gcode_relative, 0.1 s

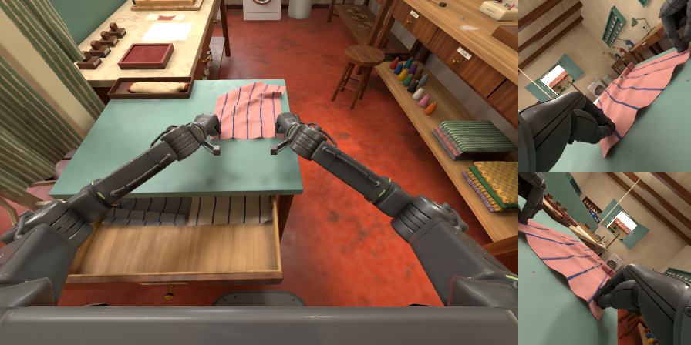R 630 -70 813, 45 10 -89, 87 20 46, 0, tips 13 39 105, 21 41 105, 5 40 106, -9 36 47, -18 35 43. L 629 140 812, 45 -10 -89, -86 21 -46, 0, tips 12 -38 103, 20 -39 105, 4 -40 106, -8 -36 47, -19 -35 43. Base. Head 0 54. Camera 126 0 1285, 58 0 -81, 0 -100 0

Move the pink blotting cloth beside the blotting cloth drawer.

T1 G91 G1 X-4.3 Y-2.5 Z0.0 A0.0 B0.0 C-0.4 S0.0
T2 G91 G1 X-3.2 Y-1.2 Z0.1 A0.0 B0.1 C0.5 S0.0
